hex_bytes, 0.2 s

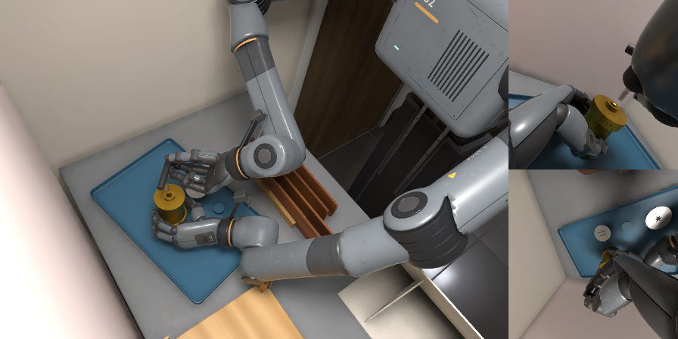R -88 641 443, -99 2 14, 2 100 1, 8, tips 17 33 123, 24 57 125, 6 58 124, -14 43 56. L -98 782 411, -59 37 72, 77 0 63, 52, tips 17 -10 124, 26 -79 125, 6 -79 125, -13 -41 67. Base. Camera 832, 10 82 56, 99 -12 0

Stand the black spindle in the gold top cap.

7F18387F37FD80080DFFF8008008008008008008008008008008008008007FC80280D8007FA9C881175A7E78027F27FA8007EE7FA7FF8027E5800800800
